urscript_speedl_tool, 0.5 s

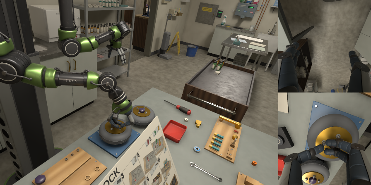R -20 567 638, 0 100 0, -98 0 19, 0, tips 0 -9 129, 12 10 131, -12 5 129. L -110 454 1229, 9 99 10, -79 1 61, 126, tips 0 75 145, 12 -74 147, -12 -74 147. Base. Camera 648, 6 50 86, 99 -12 0

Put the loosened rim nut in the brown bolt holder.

speedl(in_tool([0.003, -0.012, -0.001, -0.01, -0.01, 2.03]), a=5) # right
rq_move(219) # right
set_thumb([0.000, -0.013, 0.001]) # right
set_index([0.000, 0.011, -0.001]) # right
set_middle([0.000, 0.018, 0.001]) # right
speedl(in_tool([0.000, 0.000, 0.000, 0.00, 0.00, 0.00]), a=5) # left
rq_move(0) # left
set_thumb([0.000, 0.000, 0.000]) # left
set_index([0.000, 0.000, 0.000]) # left
set_middle([0.000, 0.000, 0.000]) # left
set_base([0.000, 0.000, 0.000])
